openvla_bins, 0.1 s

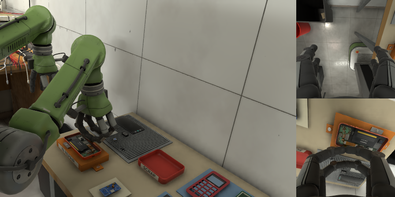R -146 114 732, -1 89 46, -87 -23 44, 0, tips 18 -6 131, 18 6 131, -18 5 130, -18 -5 130. L -359 -11 888, -10 91 40, 68 36 -65, 126, tips 18 74 147, 18 -74 147, -18 -74 147, -18 74 147. Base. Camera 1205, 10 -91 -40

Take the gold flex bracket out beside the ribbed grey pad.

135 128 133 129 125 127 0 128 128 128 128 128 128 128 128 128 128 128 128 128 128 128 128 128 128 255 128 128 128 128 128 128 128 128 128 128 128 128 128 128 128
